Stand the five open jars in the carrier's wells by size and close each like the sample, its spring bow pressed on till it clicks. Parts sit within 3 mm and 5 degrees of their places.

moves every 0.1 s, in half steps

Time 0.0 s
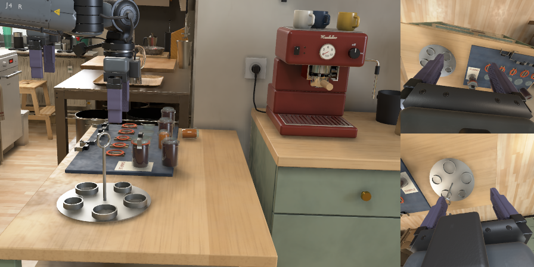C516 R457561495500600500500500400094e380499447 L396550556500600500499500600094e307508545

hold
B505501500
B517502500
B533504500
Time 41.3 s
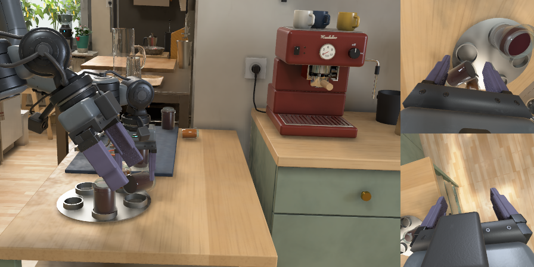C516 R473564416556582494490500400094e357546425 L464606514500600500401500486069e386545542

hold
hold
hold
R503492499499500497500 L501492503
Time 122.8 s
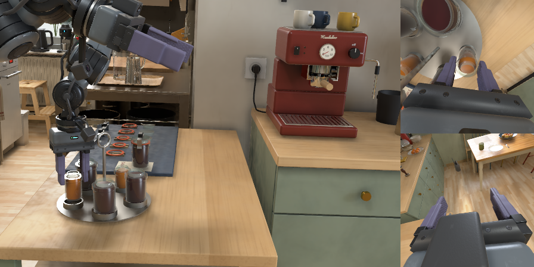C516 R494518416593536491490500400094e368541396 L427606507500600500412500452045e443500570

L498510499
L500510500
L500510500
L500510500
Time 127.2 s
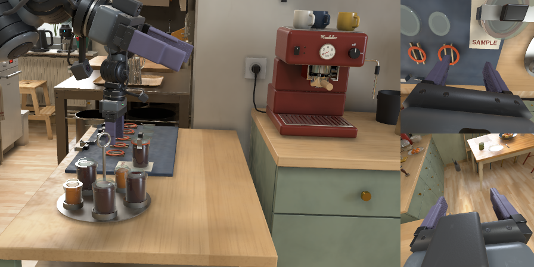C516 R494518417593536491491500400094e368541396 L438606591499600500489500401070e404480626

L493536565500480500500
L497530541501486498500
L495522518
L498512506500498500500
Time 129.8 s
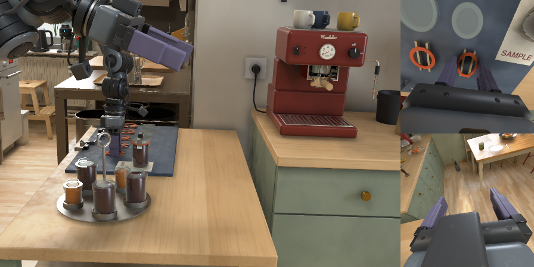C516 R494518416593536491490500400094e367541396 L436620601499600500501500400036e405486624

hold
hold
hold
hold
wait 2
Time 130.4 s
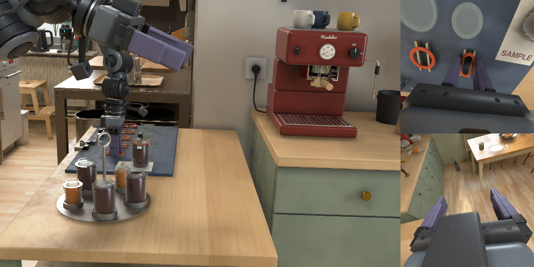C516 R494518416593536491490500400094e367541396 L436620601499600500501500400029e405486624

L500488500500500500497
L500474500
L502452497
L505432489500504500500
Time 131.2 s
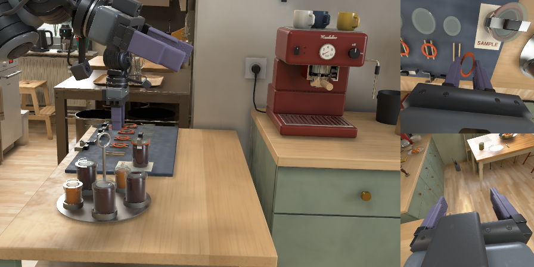C516 R494518417593536491490500400094e367541396 L441594590500600500490500400028e400475629

L536448419499524502500
L540460414499526502500
L542472410500528500500
L542482406500528500500
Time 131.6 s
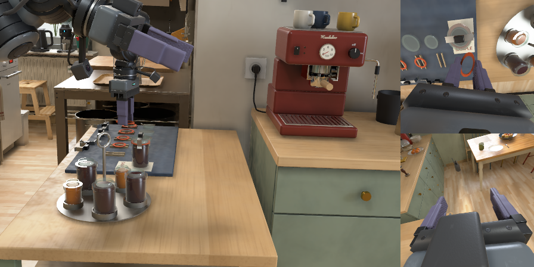C516 R494518416593536491490500400094e368541396 L450586571500600500470500405028e413474623

L541492405502528501500e584506440
L541498405500530500500e583506432
L539502404500530500500
L535506406500528500500
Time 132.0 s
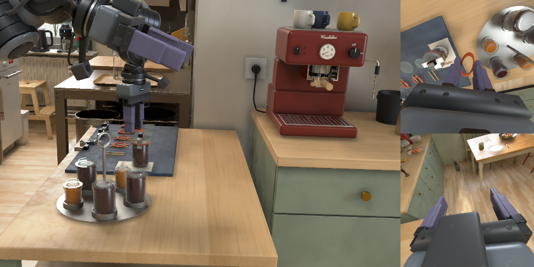C516 R494518416593536491490500400094e368541396 L458586550500600500449500414028e430476608

L535510403500528500500
L532512404500528500500
L524514401500528500500
L515516400500528500500
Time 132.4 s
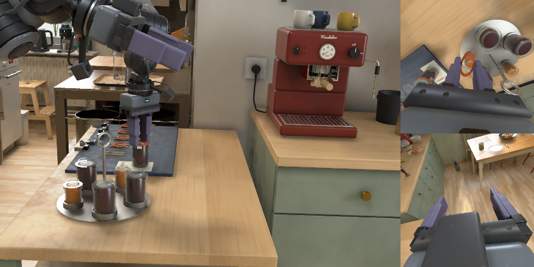C516 R494518416593536491490500400094e368541396 L464589528499600501432500427028e443480589

L501518400498528499500
L482520403498528499500e528516413
L462522411500528500500
L450522420500528500500
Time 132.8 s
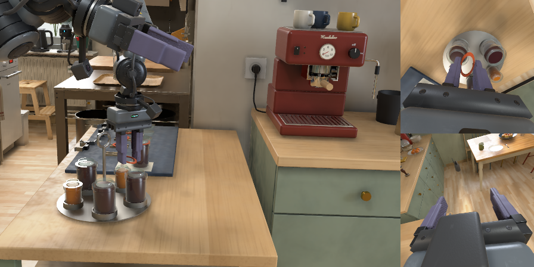C516 R494518416593536491490500400094e368541396 L459593507499600500418500443028e449484570

L443522434500524500500
L445520450500520500500
L459514468498514499500
L473508483498508499500
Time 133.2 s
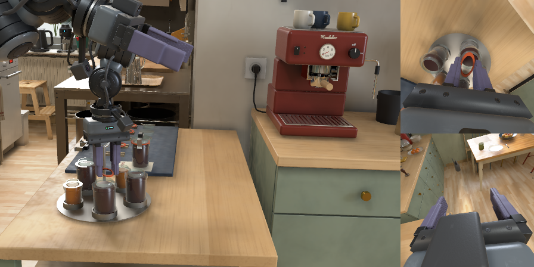C516 R494518416593536491490500400094e368541396 L448597497500600500411500455028e449489560

L488504492500504500500
hold
hold
hold
hold
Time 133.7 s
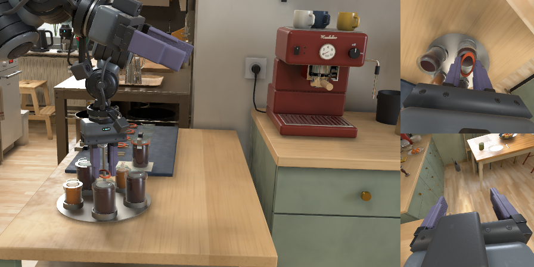C516 R494518416593536491490500400094e368541396 L448597497500600500410500456028e449490559

L500504500
L500508500
L499512502
L502512501
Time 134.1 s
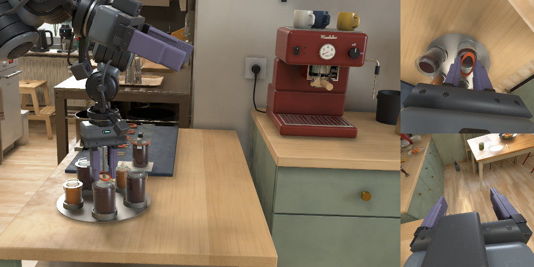C516 R494518416593536491490500400094e368541396 L448599497500600500410500456028e449491559

L502510501
L500506500
hold
hold
L500500500
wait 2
L500500500500500500538
hold
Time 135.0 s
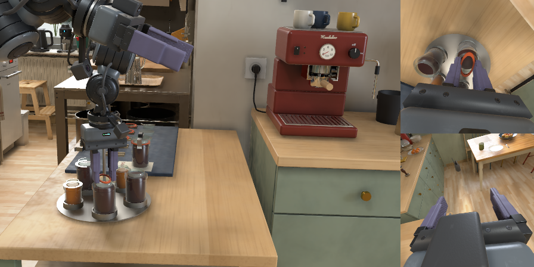C516 R494518416593536491490500400094e368541396 L448600497500600500410500456028e449491559

hold
hold
hold
hold
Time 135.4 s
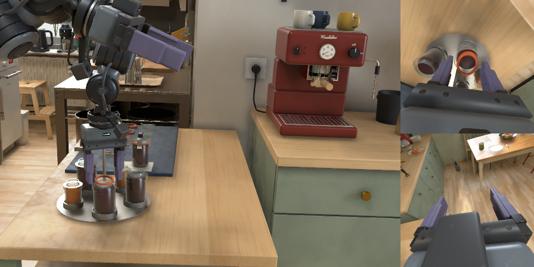C516 R494518416593536491490500400094e368541396 L448600497500600500410500456065e449491559

hold
hold
hold
hold
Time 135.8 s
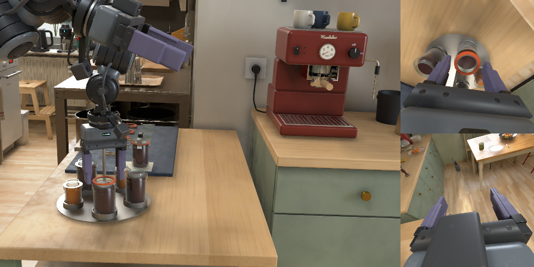C516 R494518416593536491490500400094e368541396 L448600497500600500410500456066e449491559

hold
hold
hold
hold
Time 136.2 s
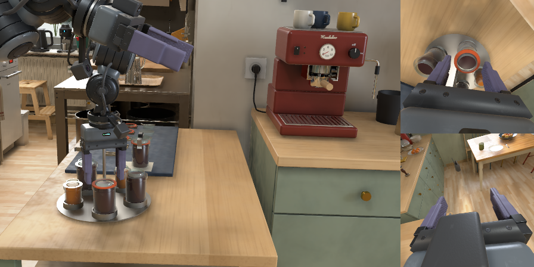C516 R494518416593536491490500400094e368541396 L448600497500600500410500456066e449491559

L505490503
L512480508500498500500
L530474524500490500500
L546472539500484500497
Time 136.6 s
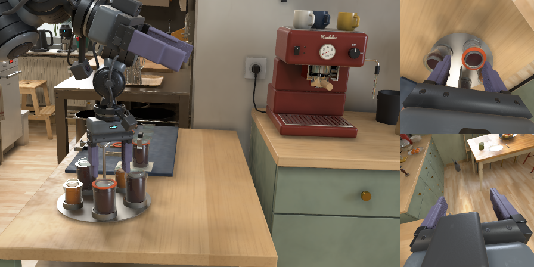C516 R494518416593536491490500400094e368541396 L452596500500600500413500451066e449489562

L559474560500482500500
L559480574500478500500
L547486588500476500500
L530488596500476500497
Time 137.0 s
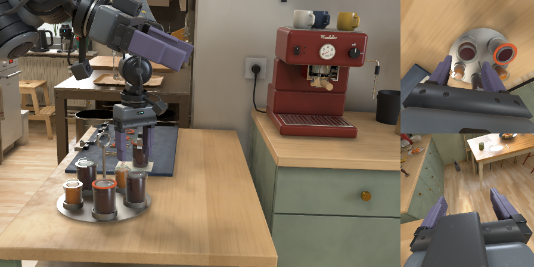C516 R494518416593536491491500400094e367541396 L464592518500600500422500437060e448484575

L511490600500476500500
L498490602500476500500
L487492601500476500500
L478494600500476500500e455478580
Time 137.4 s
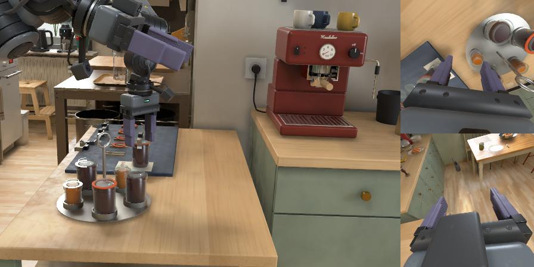C516 R494518416593536491491500400094e367541396 L463590540500600500435500424060e440480595

L472496598502476501500e451478575
L470496597502476501497
L468496596500476500500
L467498598500476500500
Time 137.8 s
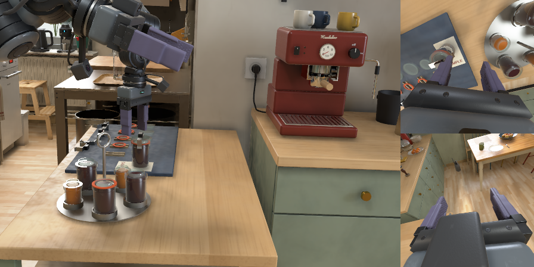C516 R494518416593536491491500400094e368541396 L456589562500600500450500413060e427476611

L466502600500476500497
L467504598500476500500
L467506598500476500500
L470508597500474500500
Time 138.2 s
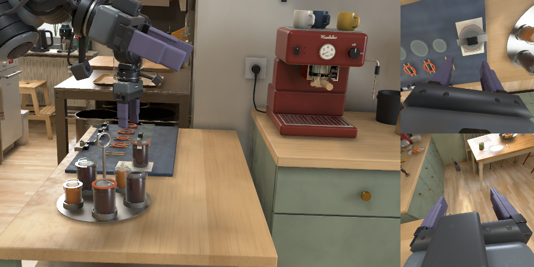C516 R494518416593536491491500400094e368541396 L449590584500600500468500405057e410474624

L468512596500476500500
L468516594500476500500
L467524595500476500500e452492519
L469532592500478500500
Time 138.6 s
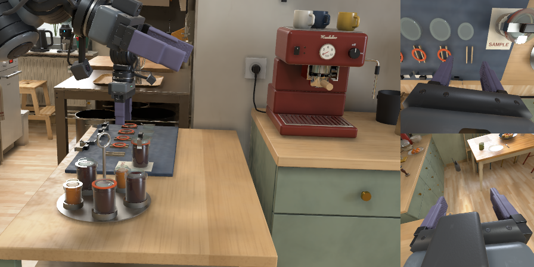C516 R494518416593536491491500400094e368541396 L442594605500600500486500401057e397472630

L472542587500480500500
L471554577500480500500
L477564557500486500500
L487564535500492500500
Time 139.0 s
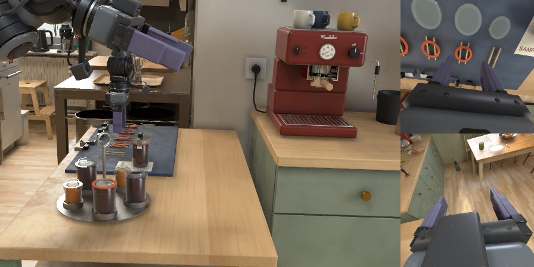C516 R494518417593536491490500400094e368541396 L436607620499600499498499400057e394475631

L495548516501496498500
L498532506501498498500
hold
L500504500
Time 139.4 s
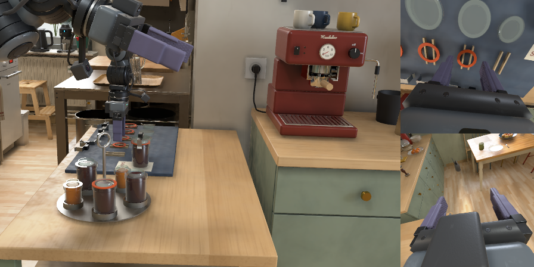C516 R494518416593536491490500400094e368541396 L436613622500600499500499400057e397479629

hold
L500500500
hold
L500506500
L500514500500498500500
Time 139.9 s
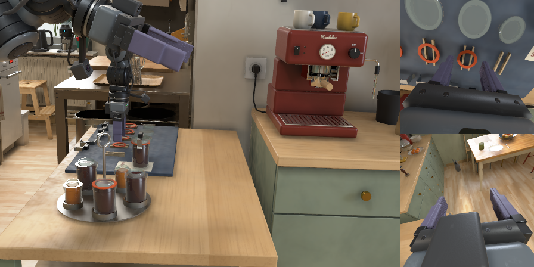C516 R494518416593536491490500400094e368541396 L436614622500600500500500400057e397480629

L500522500
L502528501500496500500
L502526501
L500516500
